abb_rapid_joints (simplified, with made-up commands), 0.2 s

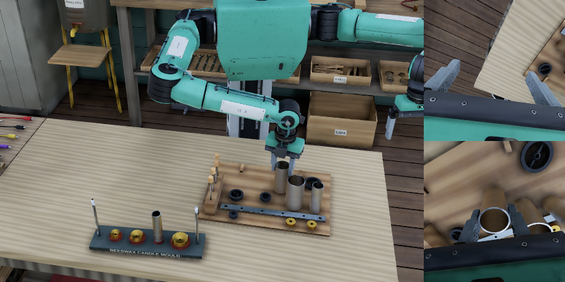R joints 91 16 -102 95 90 -79 -71, 550 11 879, 0 0 -100, 50 87 0, 44. L joints 101 54 -92 91 97 -97 37, 623 357 1048, 0 0 -100, 0 -100 0, 110. Torso joints 598. Camera 1808 -307 1923, -81 6 -59, 8 100 -1
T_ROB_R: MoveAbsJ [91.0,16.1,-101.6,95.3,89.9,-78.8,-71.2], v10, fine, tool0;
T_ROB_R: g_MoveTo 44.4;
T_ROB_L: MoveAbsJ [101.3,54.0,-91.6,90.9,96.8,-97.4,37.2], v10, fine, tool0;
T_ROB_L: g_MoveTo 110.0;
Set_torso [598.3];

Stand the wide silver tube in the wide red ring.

T_ROB_R: MoveAbsJ [93.8,17.3,-100.5,96.3,92.7,-80.5,-71.9], v150, fine, tool0;
T_ROB_R: g_MoveTo 34.4;
T_ROB_L: MoveAbsJ [101.3,54.0,-91.6,91.0,96.8,-97.4,37.3], v10, fine, tool0;
